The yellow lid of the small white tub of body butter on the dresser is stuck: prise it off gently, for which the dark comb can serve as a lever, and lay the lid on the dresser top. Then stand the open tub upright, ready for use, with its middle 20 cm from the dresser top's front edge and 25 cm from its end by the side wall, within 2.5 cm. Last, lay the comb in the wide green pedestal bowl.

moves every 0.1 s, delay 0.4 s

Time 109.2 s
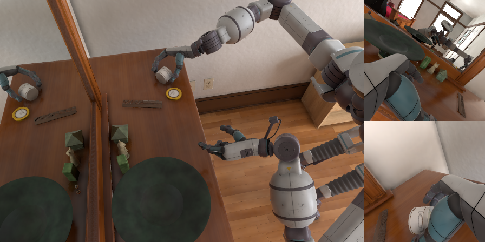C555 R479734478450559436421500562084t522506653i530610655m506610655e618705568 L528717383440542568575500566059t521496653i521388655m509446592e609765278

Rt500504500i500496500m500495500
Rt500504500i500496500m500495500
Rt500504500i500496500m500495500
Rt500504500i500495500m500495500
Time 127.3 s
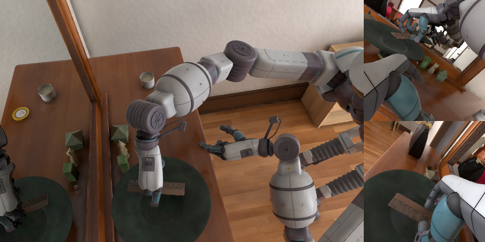C555 R482708327500600500496500400019t525530634i526584636m508556579e550679436 L528717383440542568575500566059t521496653i521388655m509446592e609765278

L500500500
R500501500 L500500499
R500510499
R500521499e496508503
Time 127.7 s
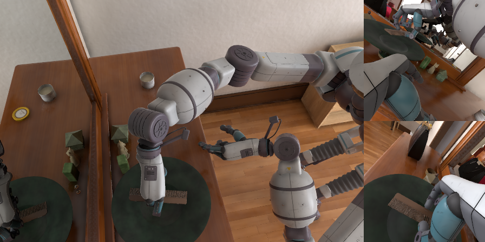C555 R482708325500600500496500400019t525530634i526584636m508556579e550679434 L529717383440542568575500566059t521496653i521388655m509446592e609766278

R499527499e496510505
R499524499e497508506
R500519499e496509504
R501513499e498507503
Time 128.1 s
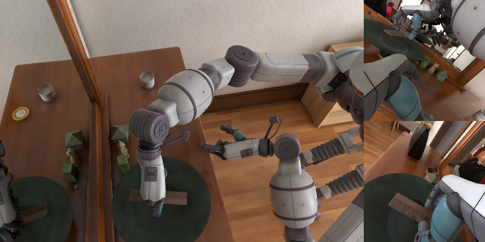C555 R483713324500600500496500400019t525530634i526584636m508556579e549681435 L529717383440542568575500566059t521496653i521388655m509446592e609766278

R501507500
R500503500
hold
hold
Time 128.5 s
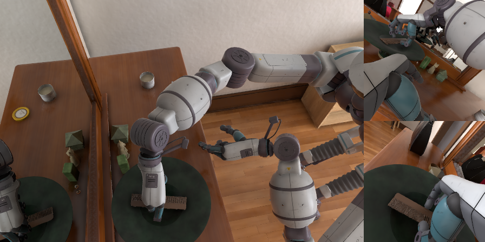C555 R482721324500600500496500400019t525530634i526584636m508556579e548684437 L529717383440542568575500566059t521496653i521388655m509446592e609765278

Rt500507497i501493497
Rt500501500i500499500
Rt500499500i500501500
hold
Rt500498500i500502500
Rt500498500
Rt500495501i499505500
Rt500493502i499508500m500499505
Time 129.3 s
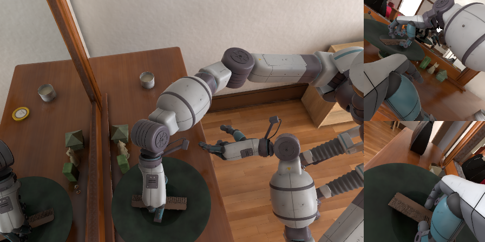C555 R482721324500600500495500400020t525530634i526584635m508556579e548685437 L529717383440542568575500566059t521496653i521388655m509446592e609765278

Rt498493505i498509504m500498509
Rt498496503m500498509
Rt499499502m500500507
Rt499500500m500500505
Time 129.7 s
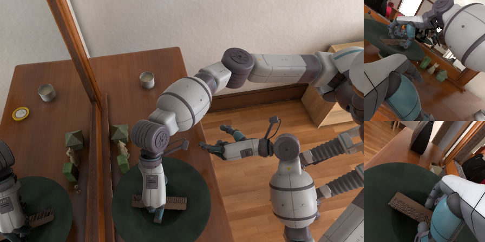C555 R482722324500600500495500400026t524526635i525588636m508556579e548685437 L529717383440542568575500566059t521496653i521388655m509446592e609765278

R500494500
R500482500t501500500m500500502
R502470501499500501500t501500500
R505464503497500504500
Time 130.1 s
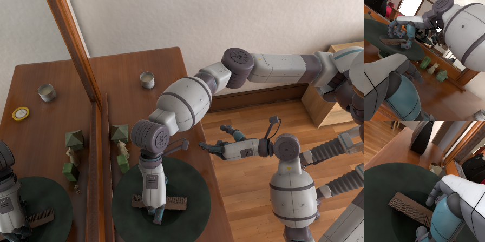C555 R482722324500600500496500400034t523520638i524596640m508554590e548685437 L529717383440542568575500566059t521496653i521388655m509446592e609765278

R509464507495500507500e501479528
R513467511493500511500e500481545
R517472513491500514500e500484555
R518475513490500514500
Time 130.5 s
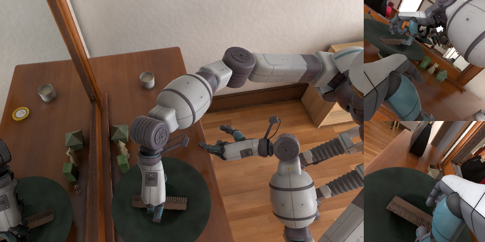C555 R483713324499600499496499400034t523521638i524596640m508554593e549680438 L528717383440542569575500566059t521496653i521388655m509446592e609765278

R518475513489500514500
R518475512489499514500
R515480511491499512500
R509489506
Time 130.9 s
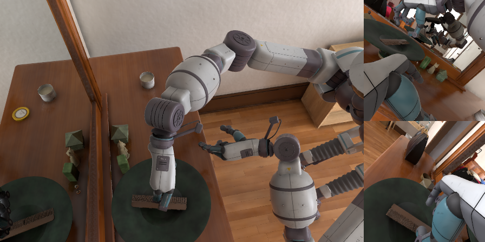C555 R488700328482598489497488401034t523521638i524596640m508554593e549673458 L529717383441542569575500566059t521496653i521388655m509446592e609766278

R502497501499500502500
R499501498500500500500
hold
R500501501
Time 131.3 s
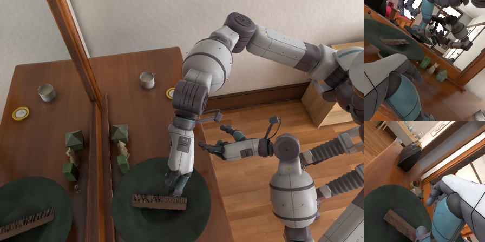C555 R494690332464590476500474403034t523521638i524596640m508554593e551671473 L529717383441542569575500566059t521496653i521388655m509446592e609766278

hold
R500500500
hold
hold
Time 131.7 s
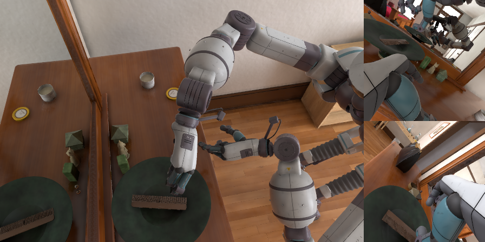C555 R494690332464590476500474403034t523521638i524596640m508554593e551671473 L528717383441542569575500566059t521496653i521388655m509446592e609766278

hold
hold
hold
hold
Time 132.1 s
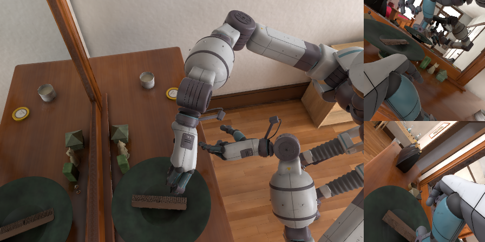C555 R494690332464590476500474403034t523521638i524596640m508554593e551671473 L528717383440542568575500566059t521496653i521388655m509446592e609766278

hold
hold
hold
hold
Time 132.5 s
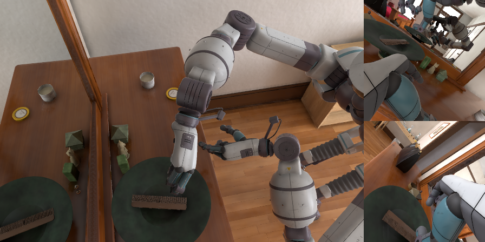C555 R494690332464590476500474403034t523521638i524596640m508554593e551671473 L529717383440542568575500566059t521496653i521388655m509446592e609766278

hold
hold
hold
hold
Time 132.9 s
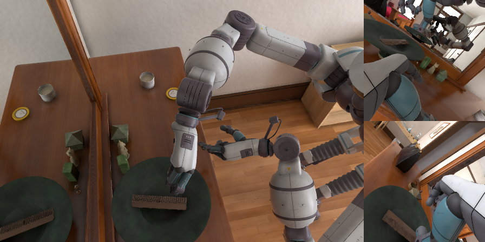C555 R494690332464590476500474403034t523521638i524596640m508554593e551671473 L529717383440542568575500566059t521496653i521388655m509446592e609766278

done
